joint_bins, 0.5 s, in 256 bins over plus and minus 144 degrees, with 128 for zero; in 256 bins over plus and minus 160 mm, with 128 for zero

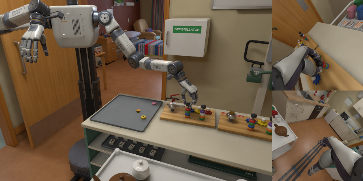R joints 88 13 -76 86 -127 90 -112, 624 20 448, 0 0 -100, 100 0 0, 96, tips 15 -12 123, 21 106 124, 4 106 125, -13 107 122, -28 104 102. L joints 11 34 39 63 13 -58 9, 426 737 118, -1 0 -100, -59 -81 1, 20, tips 16 -29 124, 23 -65 125, 6 -64 125, -10 -41 57, -21 -40 52. Torso joints 913. Base. Camera 1474 485 640, -92 -5 -39, -4 100 -2

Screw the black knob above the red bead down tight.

128 128 128 128 128 128 128 255 128 128 128 128 128 128 128 128 128 128 128 128 128 128 128 134 139 123 106 164 123 70 14 128 128 128 128 128 128 128 128 128 128 127 127 128 127 127 128 128 128 128
